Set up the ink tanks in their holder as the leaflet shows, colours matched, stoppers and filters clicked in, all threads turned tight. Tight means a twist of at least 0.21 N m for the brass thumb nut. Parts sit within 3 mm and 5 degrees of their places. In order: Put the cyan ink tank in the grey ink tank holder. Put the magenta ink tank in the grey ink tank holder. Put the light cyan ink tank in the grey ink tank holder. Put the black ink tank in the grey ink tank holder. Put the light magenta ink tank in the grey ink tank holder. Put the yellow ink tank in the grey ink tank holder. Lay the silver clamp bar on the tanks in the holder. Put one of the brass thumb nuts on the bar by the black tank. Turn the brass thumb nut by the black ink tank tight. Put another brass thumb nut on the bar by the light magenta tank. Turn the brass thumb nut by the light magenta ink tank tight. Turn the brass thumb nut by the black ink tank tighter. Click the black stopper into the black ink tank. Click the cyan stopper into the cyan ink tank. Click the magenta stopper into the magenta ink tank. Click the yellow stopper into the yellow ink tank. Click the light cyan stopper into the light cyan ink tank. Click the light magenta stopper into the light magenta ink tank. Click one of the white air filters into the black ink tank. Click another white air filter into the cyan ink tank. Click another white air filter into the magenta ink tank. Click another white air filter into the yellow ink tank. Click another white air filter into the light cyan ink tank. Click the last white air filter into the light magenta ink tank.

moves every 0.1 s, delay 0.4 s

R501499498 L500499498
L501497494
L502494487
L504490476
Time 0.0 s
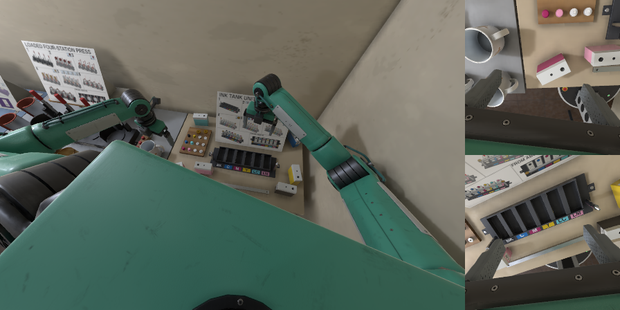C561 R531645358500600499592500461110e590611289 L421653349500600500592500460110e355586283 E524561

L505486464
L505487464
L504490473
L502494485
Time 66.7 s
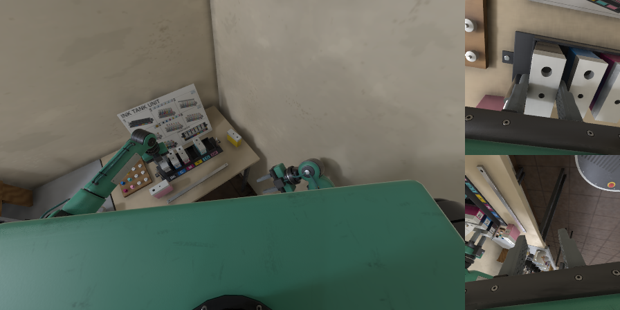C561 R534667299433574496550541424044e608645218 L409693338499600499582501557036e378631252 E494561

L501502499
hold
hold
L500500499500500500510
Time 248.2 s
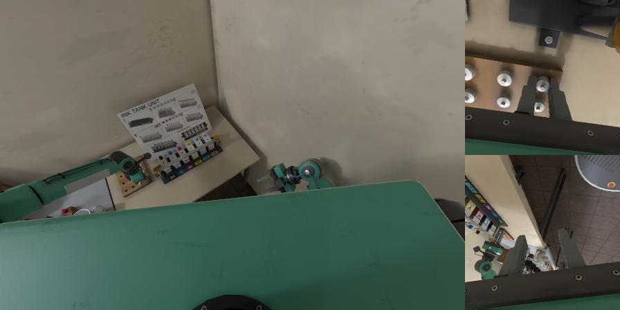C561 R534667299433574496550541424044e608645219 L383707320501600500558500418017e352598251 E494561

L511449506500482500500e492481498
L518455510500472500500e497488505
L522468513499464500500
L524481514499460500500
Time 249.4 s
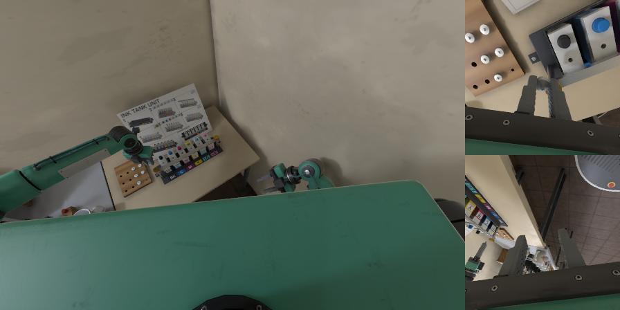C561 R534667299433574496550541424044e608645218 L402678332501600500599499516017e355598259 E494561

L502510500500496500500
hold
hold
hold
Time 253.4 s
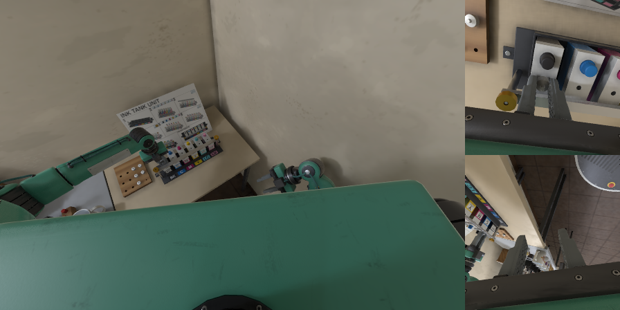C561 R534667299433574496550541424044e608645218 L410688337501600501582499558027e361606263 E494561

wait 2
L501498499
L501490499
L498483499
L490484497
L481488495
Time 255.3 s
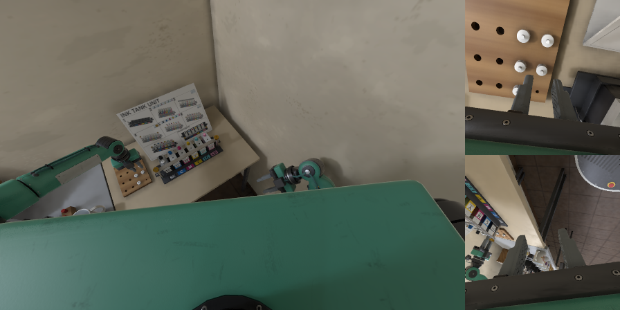C561 R534667299433574496550541424044e608645219 L376696330501600500582499558027e353599251 E494561

L501504500
L501510500
L501513499
L501512499
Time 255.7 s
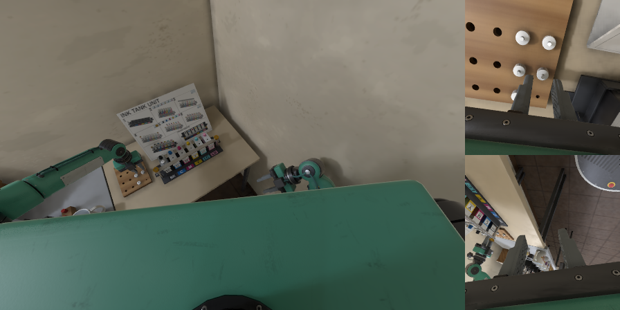C561 R534667299433574496550541424044e608645219 L376698330501600500582499558027e353600252 E494561

L501510499
L501509499
hold
hold
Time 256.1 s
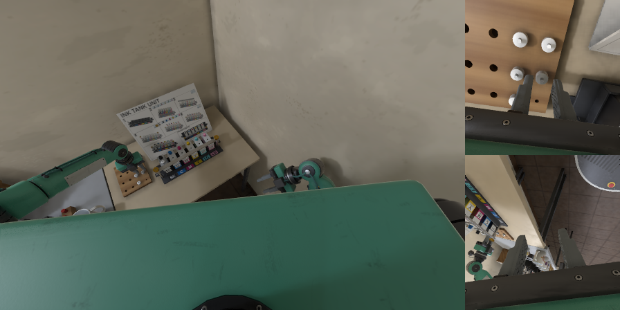C561 R534667299433574496550541424044e608645219 L376703330501600500582499558027e355603253 E494561

hold
hold
L500499499500500500474
hold
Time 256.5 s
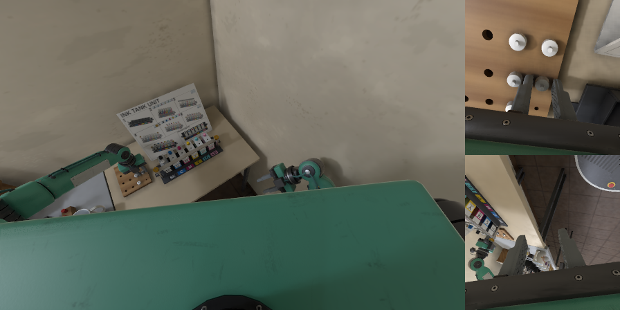C561 R534667299433574496550541424044e608645219 L376706330501600500582499558027e356604253 E494561

hold
hold
L501497499
L501490499
L502480500
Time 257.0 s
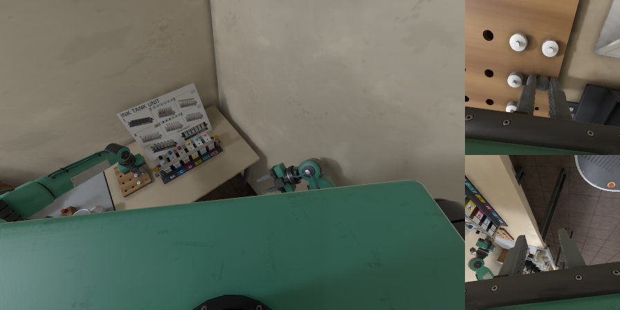C561 R534667299433574496550541424044e608645219 L376706330501600500582499558017e356604253 E494561

L505466501
L511454502
L523451506
L534456510
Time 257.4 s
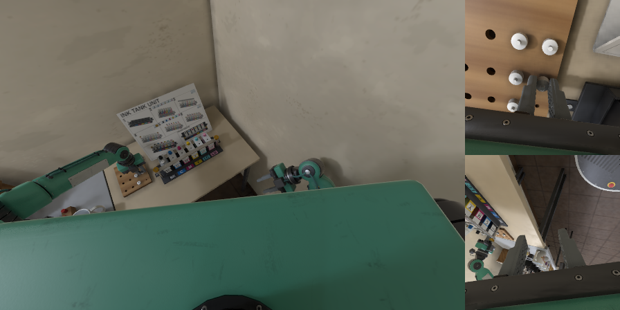C561 R534667299433574496550541424044e608645219 L376702330501600500582499558017e355602252 E494561

L545471513e507501520
L553482516500501500500
L557490517
L555496516
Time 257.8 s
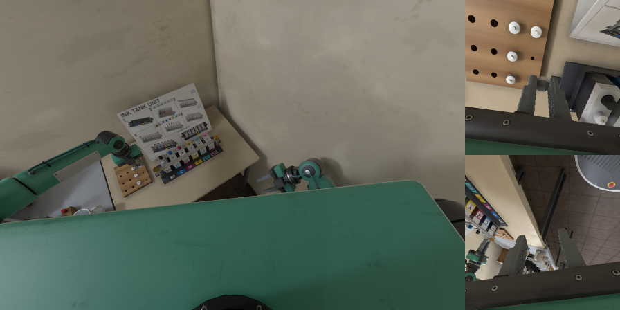C561 R534667299433574496550541424044e608645219 L385683333501600500582499558017e352597253 E494561

L550501513
L542504511
L525509507
L511512503
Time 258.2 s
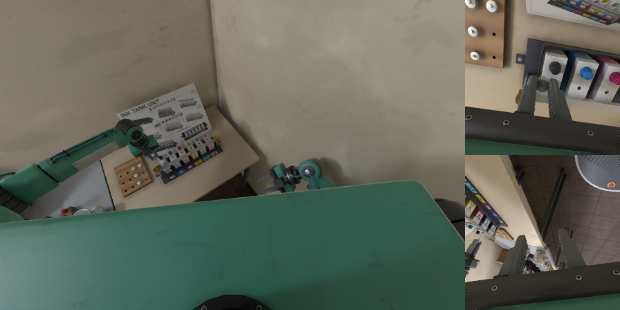C561 R534667299433574496550541424044e608645218 L409678340501600500582499557017e360603265 E494561

L504509499
hold
hold
hold
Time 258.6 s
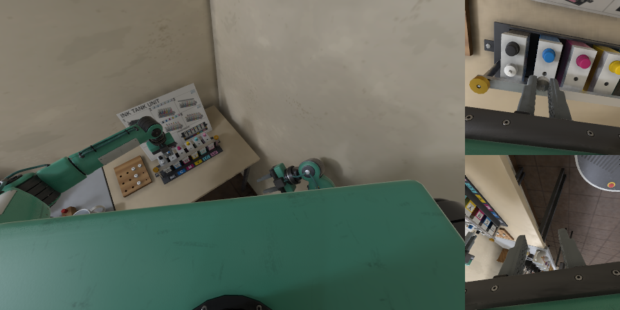C561 R534667299433574496550541424044e607645218 L421682344501600500582499557017e367608272 E494561

L501500500
L501502500
L500503500
L500504499
L501505499
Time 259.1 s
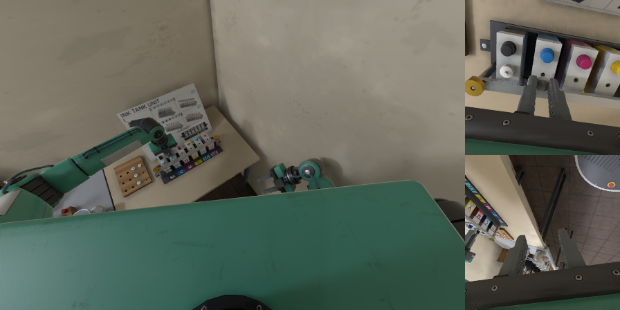C561 R534667299433574496550541424044e608645218 L421683344501600500582499557017e367609272 E494561

L501505499501499501500e502500503
L501505499
L500504500500500500500
L500504499
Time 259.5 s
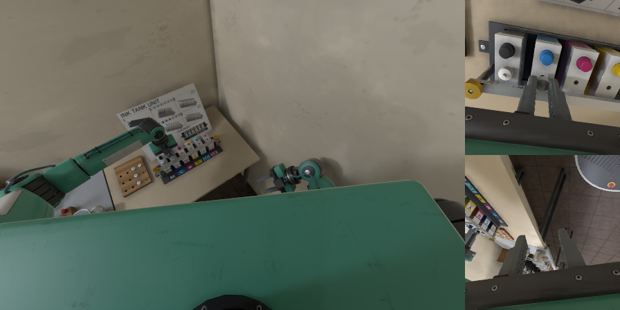C561 R534667299433574496550541424044e608645218 L421685344501600500582499557017e368610272 E494561

L500504499
L501505499
L501507499
L501509499
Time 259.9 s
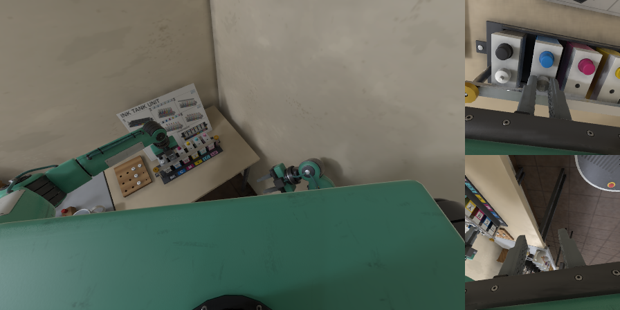C561 R534667299433574496550541424044e608645218 L421688345500600500582499558017e368610272 E494561

L500499500
hold
L501499500
hold
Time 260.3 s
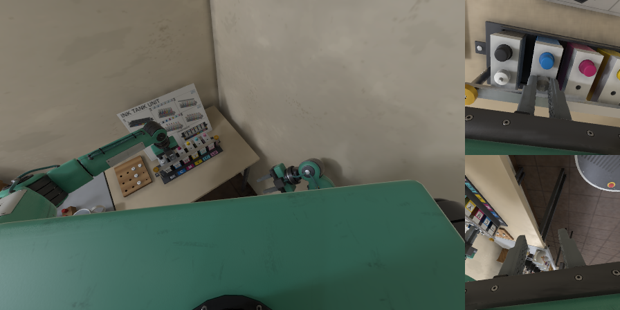C561 R534667300433574496550541424044e607645219 L421688345500600501582500558017e368611273 E494561

hold
hold
L501498499
L501497499
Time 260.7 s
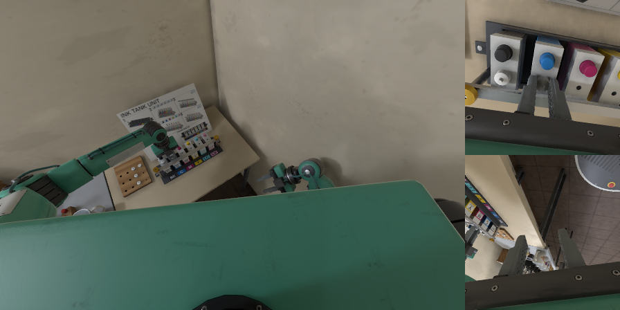C561 R534667299433574496550541424044e608645219 L421688345500600500582500558017e369610272 E494561

hold
hold
L501499499
hold
hold
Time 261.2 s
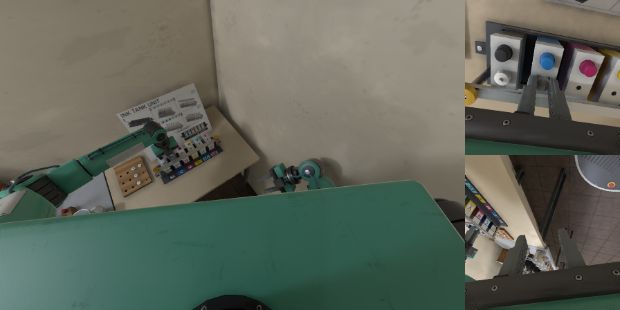C561 R534667299433574496550541424044e608645218 L421688344500600500582500558017e368610272 E494561

hold
L501499499500500500510
L501498499
L501497499
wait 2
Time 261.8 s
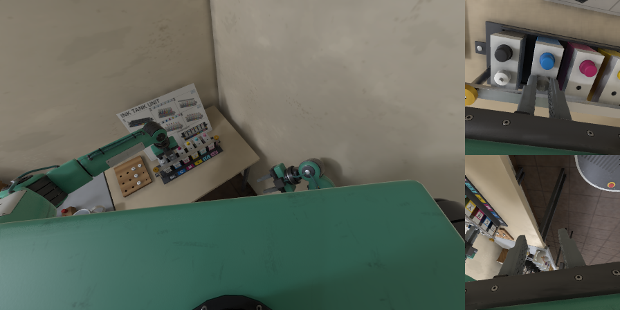C561 R534667299433574496550541424044e608645218 L421688344500600500582500558017e368610272 E494561

hold
hold
hold
hold
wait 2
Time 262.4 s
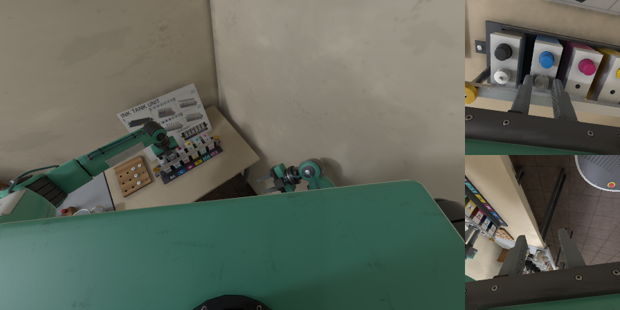C561 R534667299433574496550541424044e608645218 L421688345500600500582499558027e368610272 E494561

L500492499
L499482499
L492476499
L482474498
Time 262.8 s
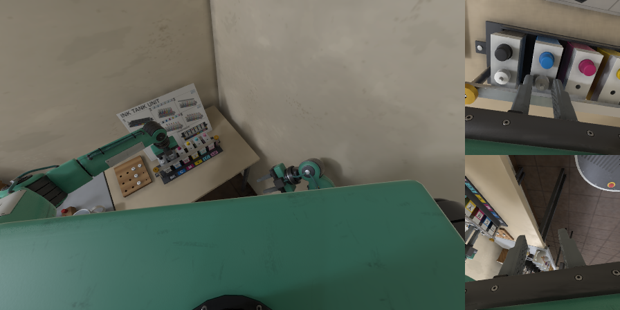C561 R534667299433574496550541424044e608645218 L421688344500600500582499558027e368610272 E494561

L464484496
L449497495
L441505495
L439507495e483484480
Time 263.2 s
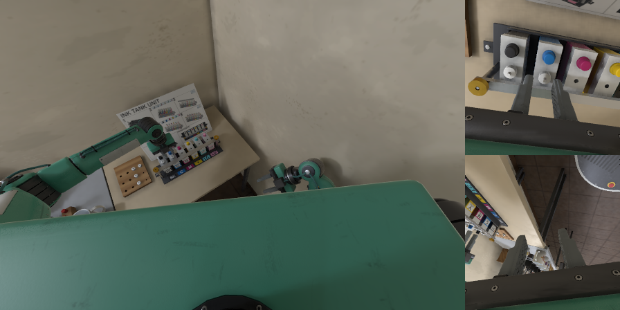C561 R534667299433574496550541424044e607645218 L417679344500600501582499558027e364606270 E494561

L439509495
L442512495500500500500
L452525495
L465537497500500500500
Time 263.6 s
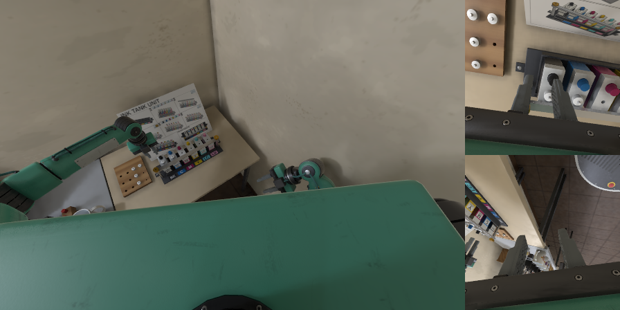C561 R534667299433574496550541424044e608645218 L393680342501600500582499558027e357600261 E494561

L479537498
L493527499
L500514499
hold
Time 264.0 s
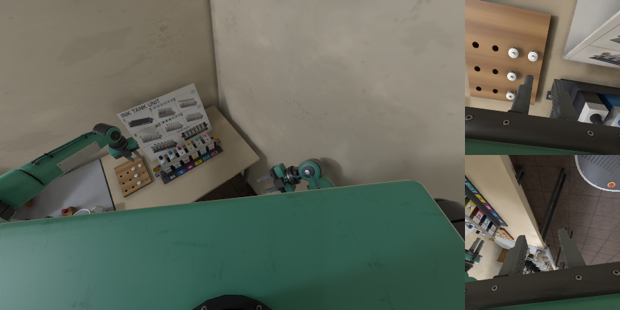C561 R534667299433574496550541424044e608645219 L371691341501600500582499558027e355600257 E494561

hold
hold
L501505499
L501511499
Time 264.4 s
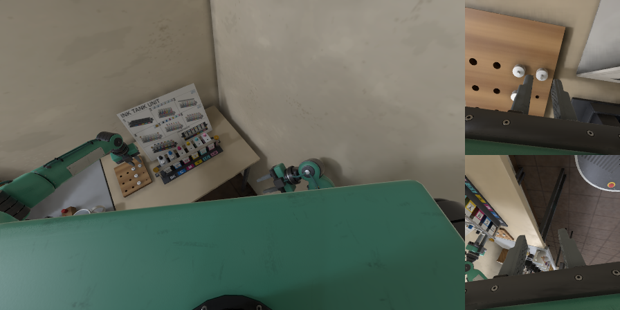C561 R534667299433574496550541424044e608645218 L369699340501600500582499558027e357603258 E494561

L501513499
L501512499
L501510499
L501508499
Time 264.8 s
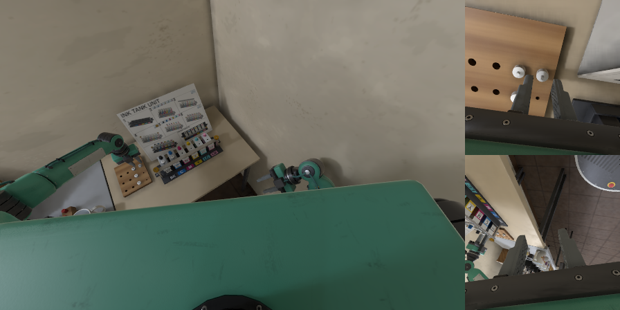C561 R534667299433574496550541424044e608645218 L369701340501600500582499558027e358605258 E494561

L501504499
L501501499
hold
hold
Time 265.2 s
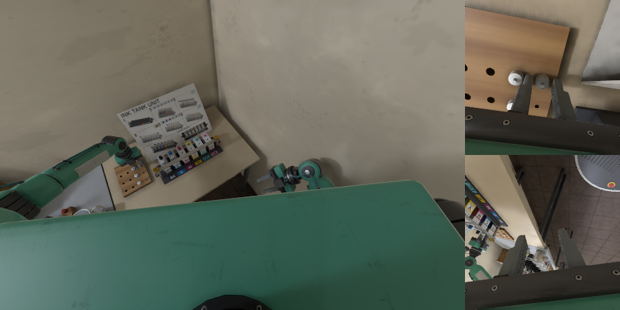C561 R534667299433574496550541424044e608645218 L369706340501600500582499558027e360607259 E494561

L501498499500500500474
hold
hold
L501499500
L501497500
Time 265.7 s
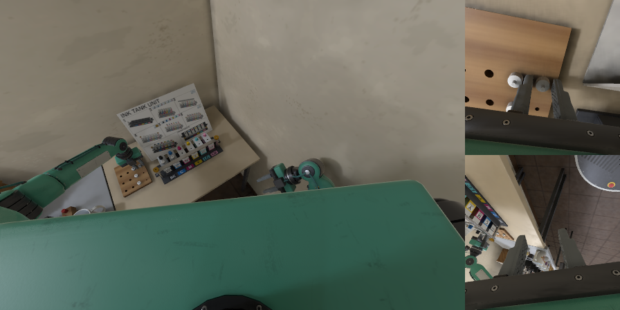C561 R534667299433574496550541424044e608645218 L369707340501600500582499558025e360607259 E494561

L501490499e496493501
L501479499
L505463500
L513451501
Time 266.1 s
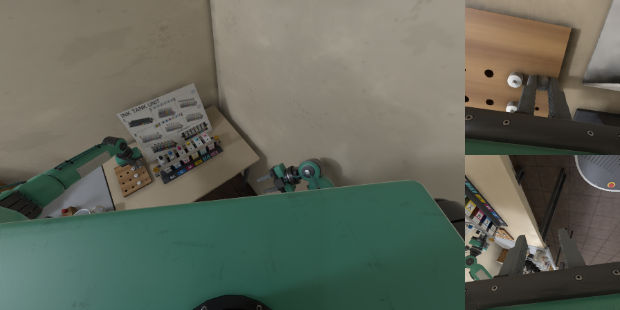C561 R534667299433574496550541424044e608645218 L369706340501600500582499558017e360607259 E494561

L526450504
L540457507
L551471508
L558483510e512507522
